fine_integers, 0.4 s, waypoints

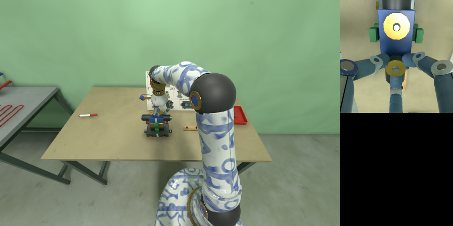R 499 208 200, 0 1 -100, 87 -49 0, 22, tips 0 -19 146, 16 8 146, -17 9 146. Base. Head 0 48. Camera 19 152 732, 67 0 -74, 0 -100 0
49896,20801,19969,-27021,-15877,-130,2154,0,-1916,14597,1561,844,14630,-1715,909,14603,0,0,0,15,8387

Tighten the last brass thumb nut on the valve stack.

49956,20592,20040,-31210,-2757,-34,703,0,-613,13989,-456,145,13543,-31,-274,13602,-1,8,0,18,8387
